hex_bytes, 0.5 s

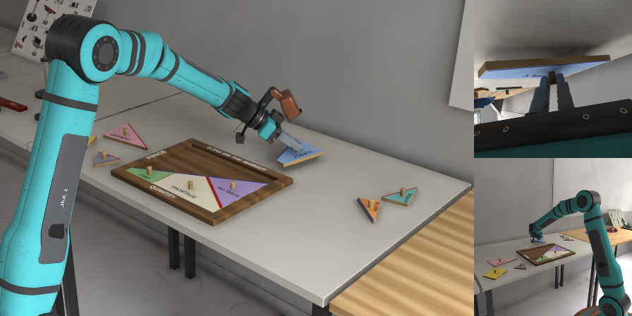R 173 731 1633, 81 59 2, -3 0 100, 12. Base. Camera 776, 1 43 90, 100 -1 0

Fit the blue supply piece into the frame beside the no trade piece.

7576ED5AD4C285F5A3FFF800800800
